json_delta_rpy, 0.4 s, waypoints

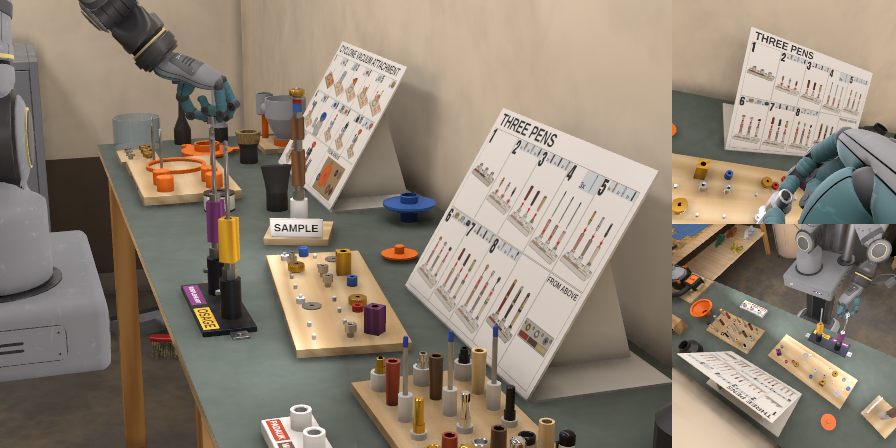R 367 312 1040, 22 24 -94, 79 -62 3, 5, tips 15 26 90, 15 50 91, 5 37 58. Base. Camera 91 -1221 1339, 27 92 -28, 96 -29 -1

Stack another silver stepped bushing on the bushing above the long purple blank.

{"arm": {"position": {"x": 0.5, "y": 3.0, "z": -8.2}, "rotation": {"roll": 0.1, "pitch": 0.0, "yaw": 0.0}, "grip": 0.03, "thumb": {"thumb_x": 0.2, "thumb_y": 1.8, "thumb_z": -0.6}, "index": {"index_x": 0.8, "index_y": -1.7, "index_z": -0.5}, "middle": {"middle_x": -0.1, "middle_y": 0.0, "middle_z": 0.7}}}
